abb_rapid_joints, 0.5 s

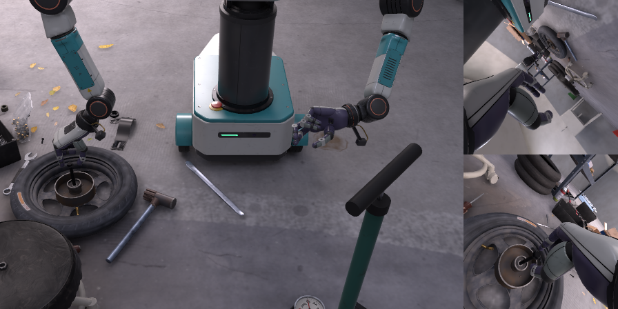R joints 23 66 -77 88 -3 -60 164, 228 -514 139, -2 -3 -100, 17 -98 2, 16, tips 15 23 122, 15 72 123, 7 36 86, -9 31 75, -18 32 67. L joints -6 43 -20 99 142 -52 129, 350 139 319, 82 -57 -2, 57 81 14, 40, tips 15 -20 122, 24 -75 123, 6 -75 123, -8 -31 78, -18 -32 70. Torso joints 11. Camera 1444 -141 1216, -76 6 -65, 5 100 4
T_ROB_R: MoveAbsJ [23.2,65.7,-77.0,87.9,-3.1,-59.6,164.2], vmax, fine, tool0;
T_ROB_R: g_MoveTo 16.1;
T_ROB_R: Set_thumb [15.2,22.8,122.2];
T_ROB_R: Set_index [15.2,72.3,123.2];
T_ROB_R: Set_middle [6.6,35.6,85.5];
T_ROB_R: Set_ring [-8.7,31.0,75.3];
T_ROB_R: Set_little [-17.9,32.0,66.6];
T_ROB_L: MoveAbsJ [-6.3,42.8,-19.6,98.6,142.2,-52.4,129.0], vmax, fine, tool0;
T_ROB_L: g_MoveTo 40.3;
T_ROB_L: Set_thumb [15.3,-19.7,122.0];
T_ROB_L: Set_index [23.7,-74.9,122.8];
T_ROB_L: Set_middle [6.2,-75.1,122.6];
T_ROB_L: Set_ring [-8.4,-31.3,78.3];
T_ROB_L: Set_little [-17.9,-32.1,69.9];
Set_torso [10.9];

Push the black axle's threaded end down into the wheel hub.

T_ROB_R: MoveAbsJ [21.2,73.4,-75.6,100.4,-2.4,-65.0,164.8], vmax, fine, tool0;
T_ROB_R: g_MoveTo 27.8;
T_ROB_R: Set_thumb [15.2,15.1,122.2];
T_ROB_R: Set_index [15.5,79.6,123.2];
T_ROB_R: Set_middle [6.6,35.8,86.6];
T_ROB_R: Set_ring [-8.4,31.7,77.7];
T_ROB_R: Set_little [-17.9,32.3,69.9];
T_ROB_L: g_MoveTo 40.5;
T_ROB_L: Set_thumb [15.4,-19.7,121.6];
T_ROB_L: Set_index [23.7,-75.4,122.8];
T_ROB_L: Set_middle [6.6,-75.6,122.4];
T_ROB_L: Set_ring [-8.4,-31.2,77.8];
T_ROB_L: Set_little [-17.8,-32.3,70.5];
